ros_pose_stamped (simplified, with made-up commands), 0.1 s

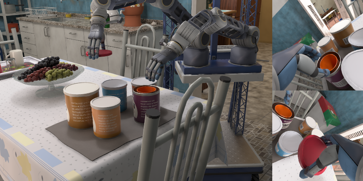R 667 -623 229, 0 0 -100, 99 -17 0, 81, tips 14 -18 100, 17 96 100, 3 92 104, -10 91 102. L 799 -418 166, 6 -36 -93, -76 58 -28, 41, tips 12 -7 105, 18 -60 105, 3 -61 105, -10 -63 102. Camera 1828 -471 493, -94 -1 -35, 0 100 -3
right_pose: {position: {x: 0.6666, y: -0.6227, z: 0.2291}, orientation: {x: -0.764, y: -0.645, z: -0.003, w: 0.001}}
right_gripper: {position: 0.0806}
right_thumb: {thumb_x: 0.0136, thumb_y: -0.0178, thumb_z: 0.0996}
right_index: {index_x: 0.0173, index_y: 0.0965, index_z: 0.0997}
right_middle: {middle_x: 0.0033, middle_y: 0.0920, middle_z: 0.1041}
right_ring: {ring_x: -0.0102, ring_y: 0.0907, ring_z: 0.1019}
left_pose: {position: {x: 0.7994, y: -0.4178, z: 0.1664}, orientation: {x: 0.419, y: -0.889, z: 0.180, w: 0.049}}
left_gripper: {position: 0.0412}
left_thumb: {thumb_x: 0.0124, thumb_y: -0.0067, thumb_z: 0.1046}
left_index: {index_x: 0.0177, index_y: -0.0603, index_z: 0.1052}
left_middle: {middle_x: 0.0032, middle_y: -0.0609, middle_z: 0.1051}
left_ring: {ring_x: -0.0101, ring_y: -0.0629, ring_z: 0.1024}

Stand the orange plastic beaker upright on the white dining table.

right_pose: {position: {x: 0.6667, y: -0.6226, z: 0.2291}, orientation: {x: -0.764, y: -0.645, z: -0.003, w: 0.001}}
right_thumb: {thumb_x: 0.0096, thumb_y: -0.0108, thumb_z: 0.1016}
right_index: {index_x: 0.0175, index_y: 0.0892, index_z: 0.1029}
right_middle: {middle_x: 0.0039, middle_y: 0.0854, middle_z: 0.1052}
right_ring: {ring_x: -0.0092, ring_y: 0.0837, ring_z: 0.1039}
left_pose: {position: {x: 0.7941, y: -0.4235, z: 0.1666}, orientation: {x: 0.406, y: -0.902, z: 0.150, w: -0.006}}
left_gripper: {position: 0.0280}
left_thumb: {thumb_x: 0.0124, thumb_y: -0.0178, thumb_z: 0.1046}
left_index: {index_x: 0.0177, index_y: -0.0553, index_z: 0.1052}
left_middle: {middle_x: 0.0032, middle_y: -0.0559, middle_z: 0.1051}
left_ring: {ring_x: -0.0101, ring_y: -0.0579, ring_z: 0.1024}
